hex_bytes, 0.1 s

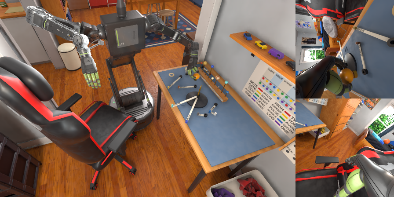R -304 615 711, 0 100 0, 39 0 -92, 96, tips 15 -12 123, 21 106 124, 4 106 125, -13 107 122, -28 104 102. L 366 790 954, 53 73 -44, 69 -7 72, 43, tips 16 -18 124, 23 -76 125, 6 -76 125, -10 -42 56, -22 -42 51. Base. Camera 1604, 0 74 67, 100 1 0

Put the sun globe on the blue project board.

7FF7FA7FE80080080000080080080080080080080080080080080080080080080088F8AB7C97F579A763B33800800800800800800800800800800800800800800800800800800
